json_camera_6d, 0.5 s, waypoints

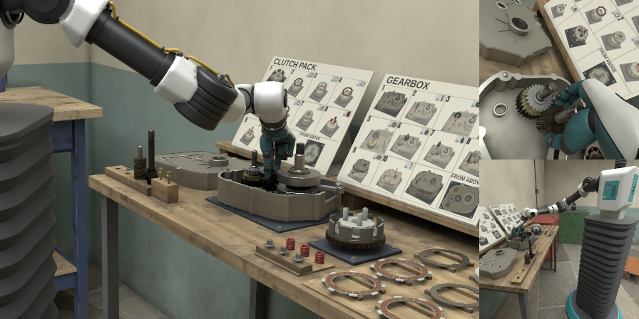R 76 28 1814, -3 97 22, 25 -21 95, 45, tips 14 16 124, 23 76 125, 6 76 125, -10 43 56, -22 41 51. Base. Camera 534, 3 -97 -23
{"arm": {"position": [0.076, 0.028, 1.814], "rotation": [-0.968, -0.085, 0.236, 0.248, -0.206, 0.946], "gripper": 0.045, "thumb": [0.014, 0.016, 0.124], "index": [0.023, 0.076, 0.125], "middle": [0.006, 0.076, 0.125], "ring": [-0.010, 0.043, 0.056], "little": [-0.022, 0.041, 0.051]}, "base": [0.000, 0.000, 0.000]}

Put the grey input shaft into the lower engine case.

{"arm": {"position": [0.076, 0.027, 1.813], "rotation": [-0.970, -0.083, 0.227, 0.240, -0.209, 0.948], "gripper": 0.053, "thumb": [0.014, 0.011, 0.124], "index": [0.023, 0.080, 0.126], "middle": [0.006, 0.081, 0.126], "ring": [-0.011, 0.042, 0.056], "little": [-0.021, 0.041, 0.051]}, "base": [0.000, 0.000, 0.000]}
